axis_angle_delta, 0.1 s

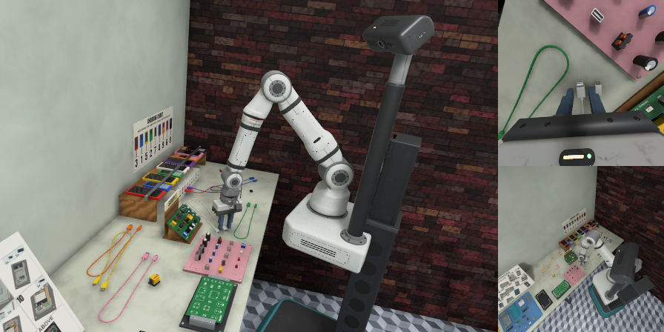R 407 198 818, 6 -3 -100, 50 86 0, 28. Base. Camera -156 1207 1549, 40 -84 -37, -87 -47 12

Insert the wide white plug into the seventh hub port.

position: 0.2 -0.1 -0.2; rotation: 0.45 0.89 0.00 4.7
